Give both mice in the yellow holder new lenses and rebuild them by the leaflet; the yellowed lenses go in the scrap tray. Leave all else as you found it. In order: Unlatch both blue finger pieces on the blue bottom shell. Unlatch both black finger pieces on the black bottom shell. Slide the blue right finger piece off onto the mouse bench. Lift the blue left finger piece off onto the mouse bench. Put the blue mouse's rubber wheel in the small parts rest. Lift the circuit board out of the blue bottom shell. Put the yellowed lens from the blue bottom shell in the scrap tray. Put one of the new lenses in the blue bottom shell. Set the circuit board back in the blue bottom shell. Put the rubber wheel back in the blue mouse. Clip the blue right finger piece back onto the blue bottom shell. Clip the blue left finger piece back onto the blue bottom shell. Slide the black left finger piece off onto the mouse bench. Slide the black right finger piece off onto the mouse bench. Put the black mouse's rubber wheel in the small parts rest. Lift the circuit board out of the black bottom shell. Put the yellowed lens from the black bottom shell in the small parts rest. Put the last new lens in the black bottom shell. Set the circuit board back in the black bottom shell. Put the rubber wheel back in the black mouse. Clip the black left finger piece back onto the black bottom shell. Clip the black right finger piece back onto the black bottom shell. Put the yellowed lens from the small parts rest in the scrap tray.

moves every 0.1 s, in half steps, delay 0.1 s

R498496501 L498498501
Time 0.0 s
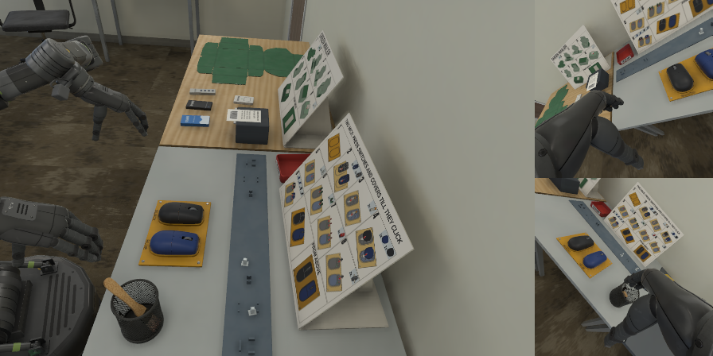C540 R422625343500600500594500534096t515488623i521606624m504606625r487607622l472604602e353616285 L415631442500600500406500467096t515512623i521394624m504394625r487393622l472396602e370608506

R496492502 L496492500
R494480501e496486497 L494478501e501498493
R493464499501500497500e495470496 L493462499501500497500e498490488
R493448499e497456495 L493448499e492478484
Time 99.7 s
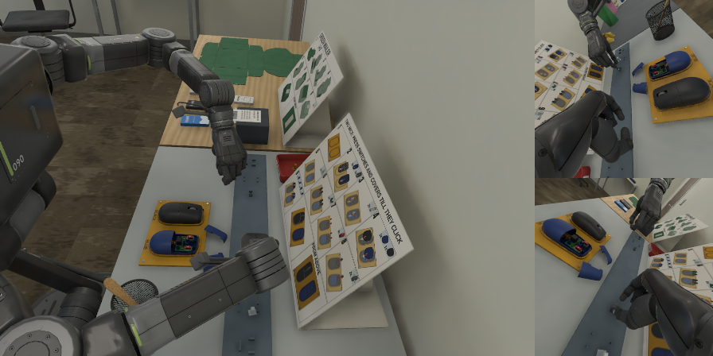C540 R503660362499600507498493600005t515532624i516561625m506544575r490540566l478539559e442613294 L483652427499600500460500592006t517468606i518438608m507456574r490459566l478461559e427600510

hold
hold
R500506500
R500512500
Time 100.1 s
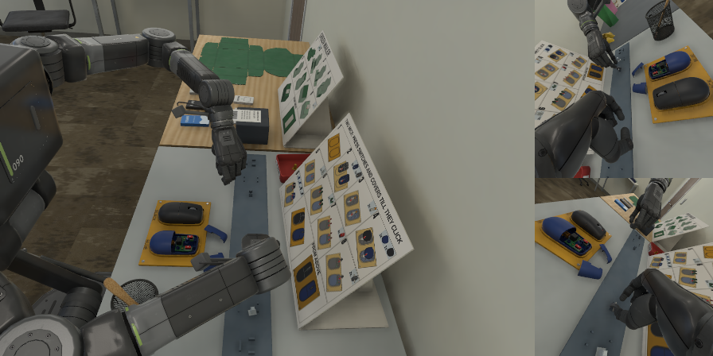C540 R503660362499600506498493600005t515532624i516561625m506544575r490540566l478539559e442613294 L483652427499600500460500592006t517468606i518438608m507456574r490459566l478461559e427600510

R500516500
R500514500499500498500
R500510500
R497504499
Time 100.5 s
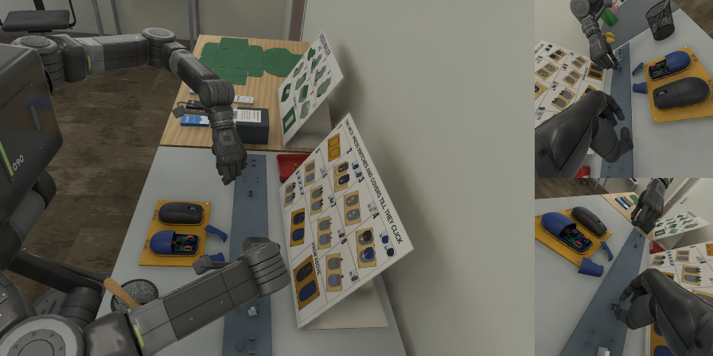C540 R504664362500600506498494600005t515532624i516561625m506544575r490540566l478539559e442614295 L483652427499600500460500592006t517468606i518438608m507456574r490459566l478461559e427600510

hold
hold
hold
Rt500505500i500497500
hold
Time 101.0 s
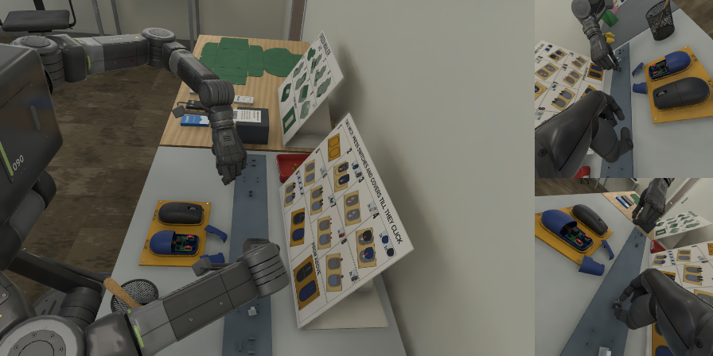C540 R504664362500600506498494600004t515533624i516560625m506544575r490540566l478539559e442614295 L483652427499600500461500592006t517468606i518438608m507456574r490459566l478461559e427600510

Ri500497500
Rt500501500i500501500
Rt501504499i501496499m500500498r500500499l501500499
Rt500501500i500499500m500500499r500501500l501500500
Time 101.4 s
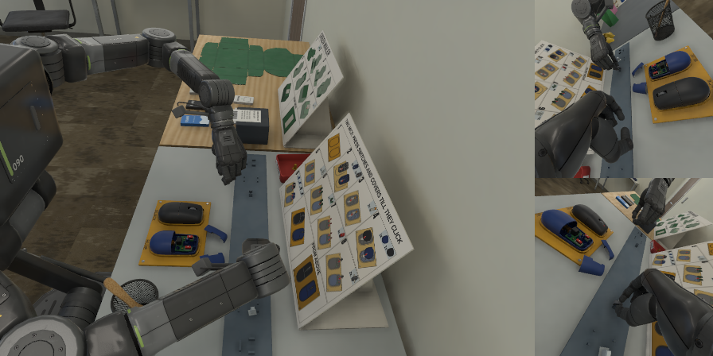C540 R504664362500600506498494600000t515537624i516558625m506544575r490540566l478539559e442614295 L483652427499600500460500592006t517468606i518438608m507456574r490459566l478461559e427600510

Rt500501500
Rt500504499i500497499m500500498r500500498l500500499
R498494501m500500497r500500497l500500497
R498490501t501505499i501496499m500500497
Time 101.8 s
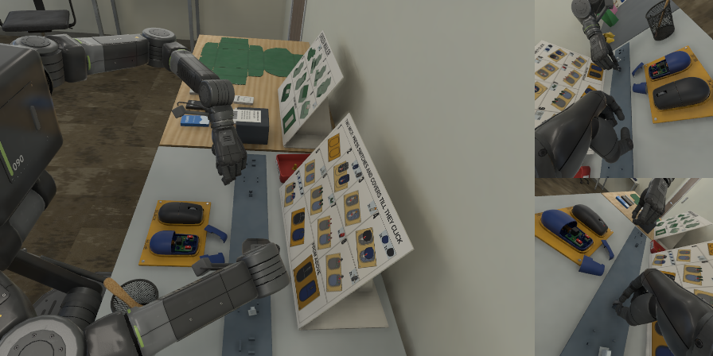C540 R504664362500600506498494600000t515538624i516557625m506544572r490540564l479539558e442614295 L483652427499600500460500592006t517468606i518438608m507456574r490459566l478461559e427600510

R498484501m500500497r500500497l501500497
R499480498m500500497r500500497
R499476498t500504499i500496499m500500497l500501498
R497472499i500495499m500500497r500501498
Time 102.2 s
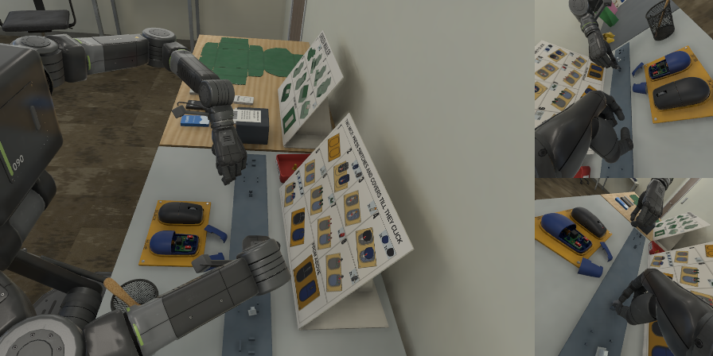C540 R504661362500600506498494600000t515539624i516557625m506544569r490540561l479539555e442613295 L483652427499600500460500592006t517468606i518438608m507456574r490459566l478461559e427600510

R486474507
R469482518t501505498l500501499
R444490531
R423494543500502500500e481500472
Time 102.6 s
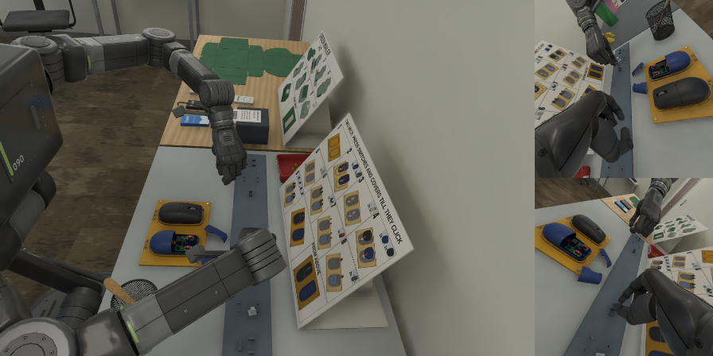C540 R498657365500600506498494600000t515539624i516556625m506544566r490541559l478541554e441612292 L483652427499600500460500592006t517468606i518438608m507456574r490459566l478461559e427600510

R410494552e481498472
R404492555e483498477
R404492555e487500484
R407492555
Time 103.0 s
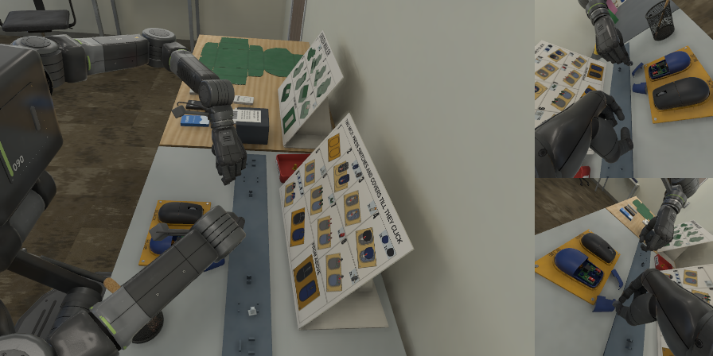C540 R483656374501600506499494600000t515539624i516556625m506544566r490541559l478541553e438612288 L483652427499600500461500592006t517468606i518438608m507456574r490459566l478461559e427600510

R415496549
R431500541
R452502525501502502500
R477500512
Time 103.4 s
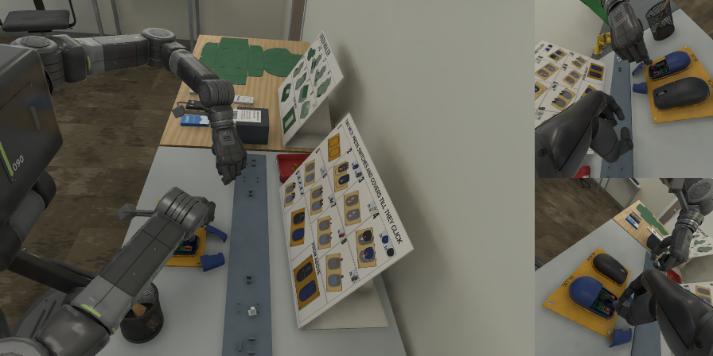C540 R467656383501600506499494600000t515539624i516556625m506544566r490541559l478541553e437612287 L483652427499600500460500592006t517468606i518438608m507456574r490459566l478461559e427600510

hold
hold
R497506499500498500500
R497514499
R497518499500498500500
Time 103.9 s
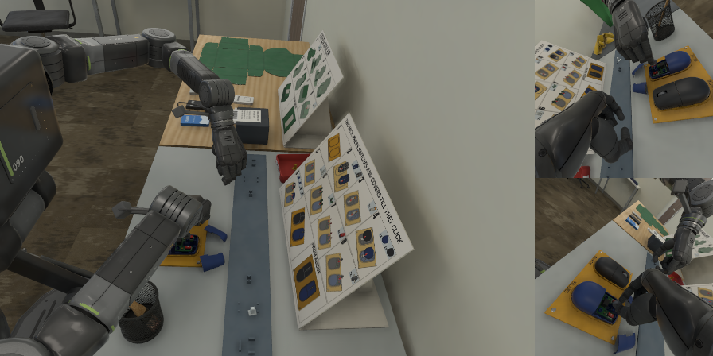C540 R466656384500600506499494600000t515539624i516556625m506544566r490541559l478541553e437613287 L483652427499600500460500592006t517468606i518438608m507456574r490459566l478461559e427600510

R500516500
R500514500
R499512498
R497508499
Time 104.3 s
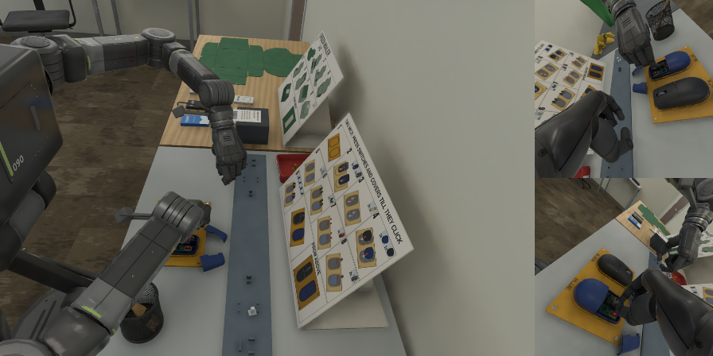C540 R466660384500600506498494600000t515539624i516556625m506544566r490541559l478541553e436615287 L483652427499600500461500592006t517468606i518438608m507456574r490459566l478461559e427600510

hold
hold
hold
hold
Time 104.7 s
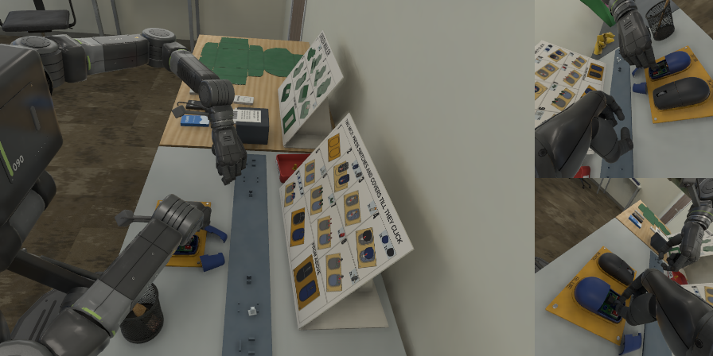C540 R466661384500600506498494600000t515539624i516556625m506544566r490541559l478541553e436615287 L483652427499600500461500592006t517468606i518438608m507456574r490459566l478461559e427600510

hold
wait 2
Rt500502499i500497499 L499498494500494500500t500505500i499494499
Rt501500500i500499500 L497500486500486500500t500509500i499491499
Rt500499500i500501500 L495502473503476501500i499492500
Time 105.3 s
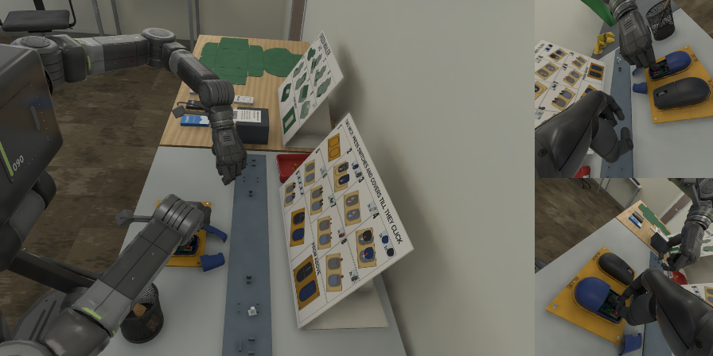C540 R466661384500600506498494600000t515538624i516556625m506544566r490541559l478541553e436615287 L483652426499600499458500591010t517471606i518435607m507456574r490459566l478461559e428600510

R497498499t500499500i500502500 L493504465503468501500
R497492499t500498500i500503500 L493506461501464502500
R498484501t500497500i499503500 L493506461501462502500
R498474501t500497500i499503500m500500501r500500501l500500501 L492506459501460502500
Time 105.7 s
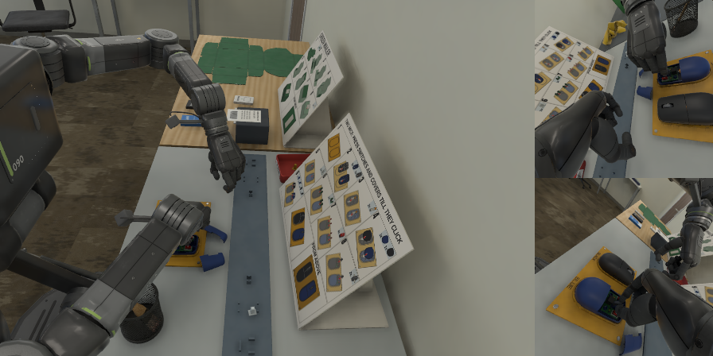C540 R465661384500600506498494600000t515537624i516558625m506544566r490541559l478541553e436615287 L482653421498600500442499582019t517477606i517429608m507456574r490459566l478461559e430600508

R501470497t500497500m500500502r500499503l500498503 L494506458501460502500
R510476481500504500500i500502500m500500502r500499505l500499504 L494506458501460502500
R522486464500510500500m500500502l500499504 L494506458501460502500
R535492441498516501500t500499500m500500502l501499502e477482469 L492506459500460500500e532510454
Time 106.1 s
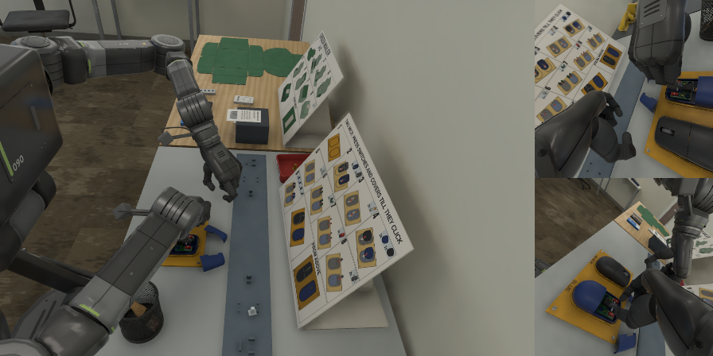C540 R467656382500600506500494600005t515533624i516561625m506544568r491540563l478540557e435613285 L481655412496600500420497560019t517477606i517429608m507456574r490459566l478461559e437603500

R545490427497520499500m500500502r500500502l500500502e472478465 L492506459500460500500
R552488418496522500500m500500502l500500501e472478465 L492504459500460500500
R553490416496522502500m500500502l500500501 L494504458501460502500
R553490416496522500500m500500502 L495504460501460502500
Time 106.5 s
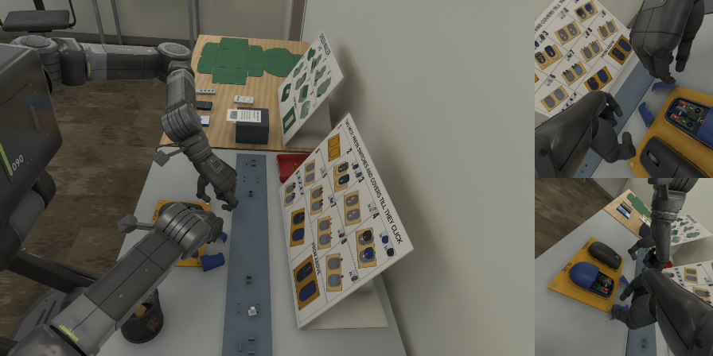C540 R476655367500600504514496599006t515532624i516562625m507544571r491540566l478539559e430609278 L480657403496600499407496536019t517477606i517429608m507456574r490459566l478461559e443605489

R551490417496522500500m500500502 L493506461501460502500
R550490419496522500500m500500502 L493506461501460502500
R548490423496520500500 L493506461501460502500
R540490438497516499500m500500501 L493506461501460502500
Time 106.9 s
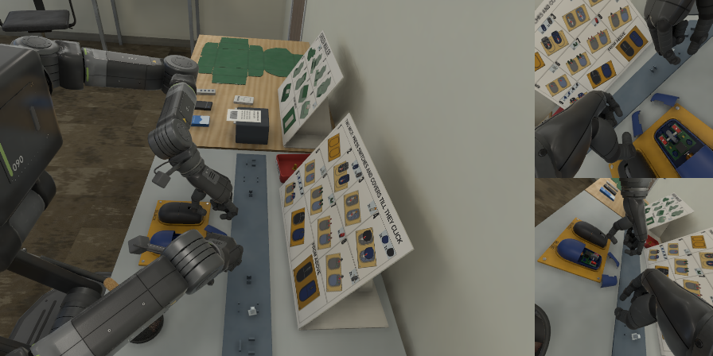C540 R487653351500600502528498596006t515532624i516562625m507544573r491540566l478539560e425607274 L479658395495600498401495510019t517477606i517429608m507456574r490459566l478461559e449609476

R527492457497510499500 L493506461501460502500e519510424
R512494480498506501500 L493506461501460502500
L493506461501462502500
R499498503 L491506462502462504500
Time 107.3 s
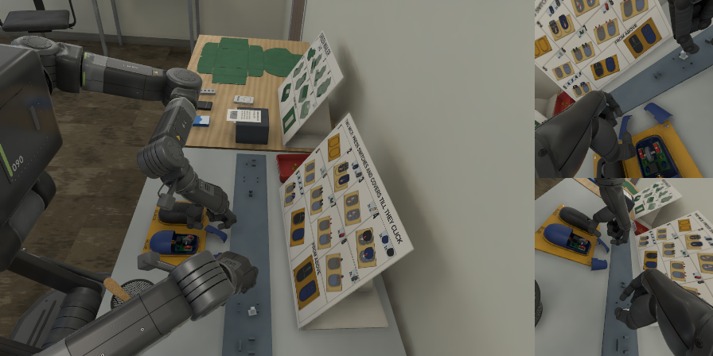C540 R492652343500600501535500594006t515532624i516562625m507544574r491540566l478539560e425606273 L479659388494600497401493485019t517477606i517429608m507456574r490459566l478461559e451611465

L493504461501460502500e507500424
L494506463501460502500e508484426
L494506463503462501500e506478429
L495510469501468502500e502486440
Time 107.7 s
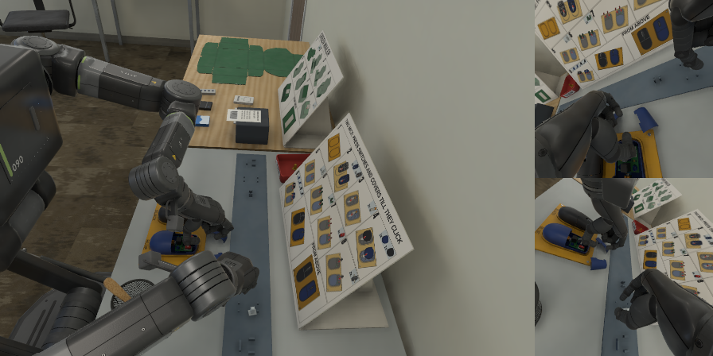C540 R492653343500600500535500594006t515532624i516562625m507544574r491540566l478539560e425606273 L477661380493600496409492459019t517477606i517429608m507456574r490459566l478461559e453611451

L495512478501476502500e499494455
L497510490e499498476
L496500497500496500500
L499498503
